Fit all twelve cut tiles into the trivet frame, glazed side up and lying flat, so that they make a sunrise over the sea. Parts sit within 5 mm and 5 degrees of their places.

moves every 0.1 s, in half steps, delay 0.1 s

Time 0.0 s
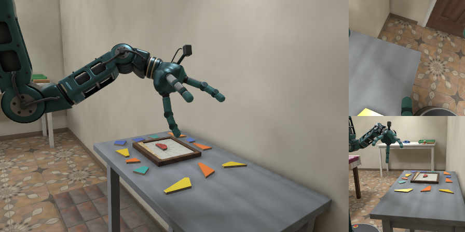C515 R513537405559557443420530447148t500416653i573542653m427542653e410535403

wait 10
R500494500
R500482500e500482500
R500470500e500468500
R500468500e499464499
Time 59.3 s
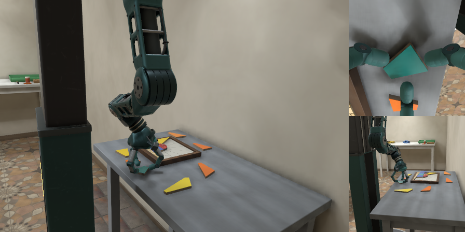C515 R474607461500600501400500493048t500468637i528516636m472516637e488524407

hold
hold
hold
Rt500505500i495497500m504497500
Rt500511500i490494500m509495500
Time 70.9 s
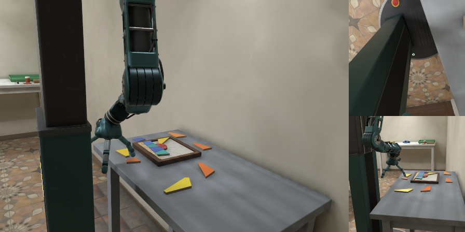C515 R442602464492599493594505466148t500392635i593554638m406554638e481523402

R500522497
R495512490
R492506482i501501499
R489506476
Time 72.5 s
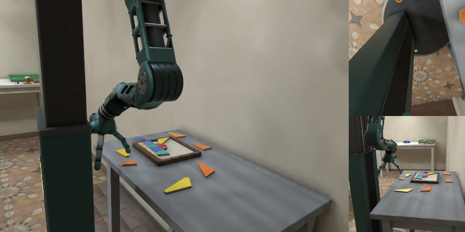C515 R439594457492599494594505466148t500392635i594554638m406554638e491520400

hold
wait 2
Rt500501501i500500501m500500501
Rt500507506i495497505m505497505
Rt500515512i487492510m513492510
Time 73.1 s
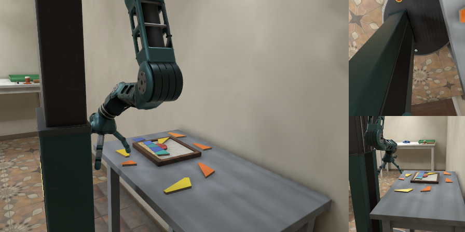C515 R439594457492599493594505466148t500392635i594554638m406554638e491520400

Rt500521515i481489513m519489513
Rt500518511i484491510m517490510
Ri490494506
Rt500504502m505497503
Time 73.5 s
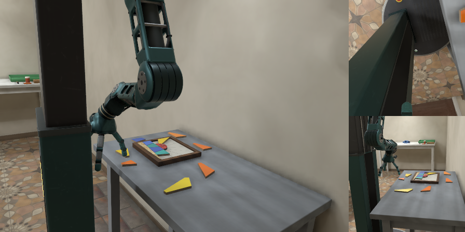C515 R439594457492599493594505466148t500412650i578545650m422545650e491520400

hold
hold
R502498504t500505500i494497500m506496500
R505494510503500500500t500511500i490494500m510494500
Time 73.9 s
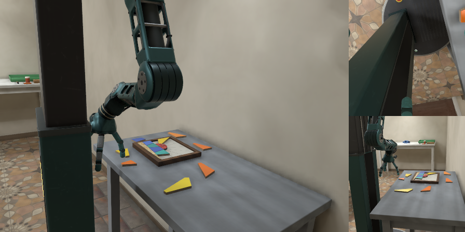C515 R439594457492599493594505466148t500416652i573542652m427542653e491520400

R508492515504500498500t500511500i489494500m510494500
R509492517504498498500t500509500i490494500m510494500
R509492519506498500500t500506500i490494500m510494500
R511492521507500498500t500505500i489494500m510494500
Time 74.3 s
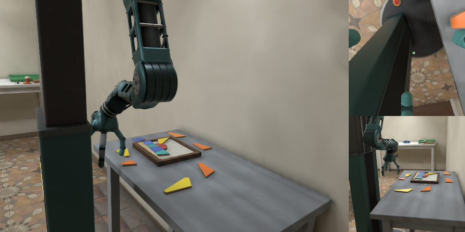C515 R441593460493600496594505467123t500429653i560535652m440535653e489520399

R512492519507500498500t500506500i490494500m510494500
R512494519507500498500t500507500i490494500m510494500
R512496519508502500500t500508500i489494500m510494500
R514496521508502500500t500509500i490494500m510494500
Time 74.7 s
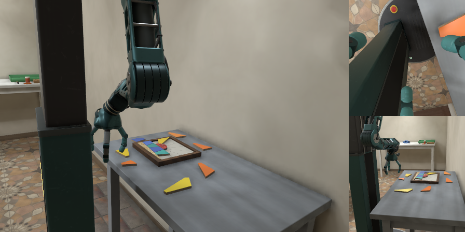C515 R443591464494600501594506467099t500437653i548528652m452527653e485520397

R515496519507502498500t500509500i490494496m510494496
R515498519507502498500t500509500i490494491m510494491
R516500518507504498500t500509500i490494487m510494487
R518502516506504497500t500510499i490494488m510494488
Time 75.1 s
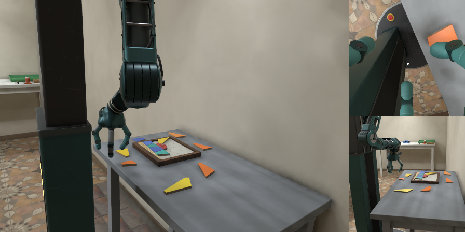C515 R446591469494600507594508466071t500448653i534520646m466520647e481520396

R518504513506504497500t500512492i496498493m504498493
R518504513506504497500t500512488i497498496m503498496
R519506512503506497500t500512486
R519510512500506497500t500509494
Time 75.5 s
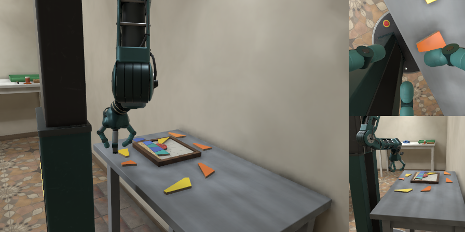C515 R450591472497599511593507463050t500463643i527516637m473516637e477520395

R519514512500506497500t500502503i495497498m505497498
R517514511500506497500t500497502i499500500m501500500
R519516509497506497500t500501496
R519518506496506499500t500500496i500500501m501500500
